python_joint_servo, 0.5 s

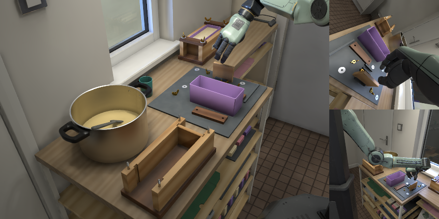R joints 84 28 59 43 -93 -133, 283 -533 132, 27 -29 -92, 75 66 1, 24, tips 19 34 148, 31 77 150, 8 77 150, -14 48 80. Torso joints 802. Base. Camera 757 498 703, -17 -78 -60, -97 24 -4
arm.servo_j([1.463, 0.490, 1.025, 0.752, -1.620, -2.323])
arm.gripper.move(0.024)
arm.move_thumb(0.019, 0.034, 0.148)
arm.move_index(0.031, 0.077, 0.150)
arm.move_middle(0.008, 0.077, 0.150)
arm.move_ring(-0.014, 0.048, 0.080)
torso.move(0.802)
base.move(0.000, 0.000, 0.000)

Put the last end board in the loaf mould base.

arm.servo_j([1.484, 0.540, 0.890, 0.746, -1.563, -2.405])
arm.move_middle(0.008, 0.078, 0.150)
